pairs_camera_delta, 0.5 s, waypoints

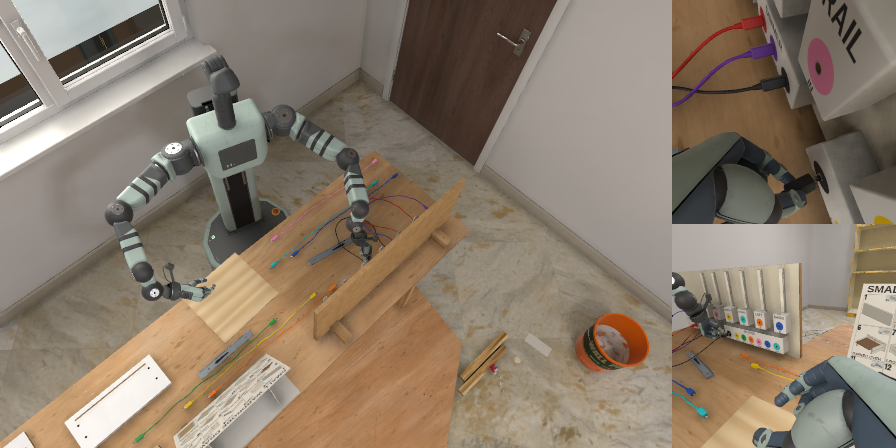R -460 216 1787, 41 -27 87, 83 50 -24, 15, tips 13 20 104, 13 59 105, 5 37 62, -8 34 55. L 126 158 2011, 2 99 16, -40 16 -90, 0, tips 13 -33 104, 13 -53 105, 6 -38 52, -8 -36 47. Base. Camera 1892, 5 -48 -88

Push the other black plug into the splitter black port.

R: position x=+0 y=+0 z=+0 grip=+1 thumb thumb_x=+0 thumb_y=+0 thumb_z=+0 index index_x=+0 index_y=+0 index_z=+0 middle middle_x=+0 middle_y=-1 middle_z=+0 ring ring_x=+0 ring_y=+0 ring_z=+0 | L: position x=+3 y=+2 z=-2 rotation rx=+0.0 ry=+0.2 rz=+0.4 grip=+1 thumb thumb_x=+4 thumb_y=-21 thumb_z=-10 index index_x=+4 index_y=+21 index_z=-8 middle middle_x=+0 middle_y=+0 middle_z=+0 ring ring_x=+0 ring_y=+0 ring_z=+0 | base forward=+0 left=+0 turn_left=+0.0
